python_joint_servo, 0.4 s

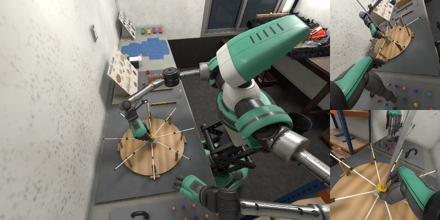R joints 94 13 -83 53 124 -87 -51, 522 21 99, -42 -6 -91, -14 99 -1, 13, tips 15 26 124, 15 66 126, 7 44 69, -9 40 61, -21 40 55. L joints 66 113 -52 124 130 -58 -49, 379 350 176, 0 0 -100, -57 82 0, 96, tips 15 12 123, 21 -106 124, 4 -106 125, -12 -107 122, -28 -104 102. Torso joints 173. Base. Camera 494 516 826, -8 -68 -73, -99 14 -2
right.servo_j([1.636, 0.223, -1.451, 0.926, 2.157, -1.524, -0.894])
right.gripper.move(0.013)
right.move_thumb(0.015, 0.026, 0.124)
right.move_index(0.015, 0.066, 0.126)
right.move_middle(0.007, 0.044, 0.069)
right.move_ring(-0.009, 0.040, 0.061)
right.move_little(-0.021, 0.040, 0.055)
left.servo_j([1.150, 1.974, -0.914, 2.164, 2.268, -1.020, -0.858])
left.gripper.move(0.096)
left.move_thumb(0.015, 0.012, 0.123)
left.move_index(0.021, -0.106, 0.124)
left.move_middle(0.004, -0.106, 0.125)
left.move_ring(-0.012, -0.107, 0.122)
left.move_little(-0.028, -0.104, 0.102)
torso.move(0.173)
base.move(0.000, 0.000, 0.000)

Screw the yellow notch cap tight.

right.servo_j([1.683, 0.650, -1.587, 1.606, 1.900, -0.838, 0.022])
right.gripper.move(0.000)
right.move_thumb(0.016, 0.040, 0.121)
right.move_index(0.017, 0.049, 0.121)
right.move_middle(0.007, 0.044, 0.064)
right.move_ring(-0.010, 0.041, 0.057)
right.move_little(-0.021, 0.040, 0.053)
left.servo_j([1.148, 1.971, -0.914, 2.163, 2.266, -1.020, -0.857])
